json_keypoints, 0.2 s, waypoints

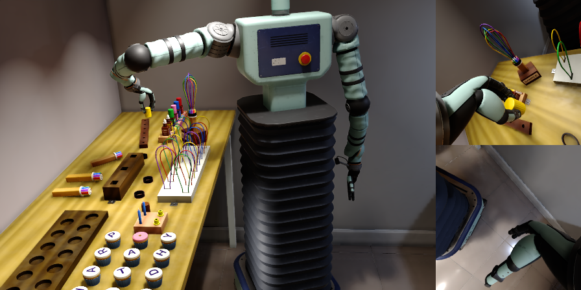R 56 -334 555, -67 24 -70, 64 -27 -72, 81, tips 13 -10 103, 18 89 104, 3 90 105. L 216 506 1009, 0 0 -100, -66 76 0, 20, tips 13 -22 105, 20 -54 105, 5 -54 106. Base. Camera -1685 562 1588, 91 -16 -37, -20 -98 -6
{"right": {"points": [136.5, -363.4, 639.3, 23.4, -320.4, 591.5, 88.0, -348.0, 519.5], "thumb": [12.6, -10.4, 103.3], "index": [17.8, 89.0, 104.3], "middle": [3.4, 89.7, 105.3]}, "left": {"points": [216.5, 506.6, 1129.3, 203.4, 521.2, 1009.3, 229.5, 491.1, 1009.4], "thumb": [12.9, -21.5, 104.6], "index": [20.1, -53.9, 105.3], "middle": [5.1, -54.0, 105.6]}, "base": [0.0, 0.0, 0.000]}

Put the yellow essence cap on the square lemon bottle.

{"right": {"points": [136.7, -363.9, 638.9, 23.7, -320.9, 591.0, 88.5, -348.4, 519.1], "thumb": [12.6, -10.3, 103.3], "middle": [3.4, 89.6, 105.3]}, "left": {"points": [217.3, 505.5, 1129.8, 209.3, 514.5, 1009.7, 225.4, 495.9, 1009.8], "thumb": [12.9, -29.5, 102.6], "index": [19.2, -49.8, 104.3], "middle": [5.1, -51.0, 103.6]}, "base": [47.8, -8.8, -0.105]}
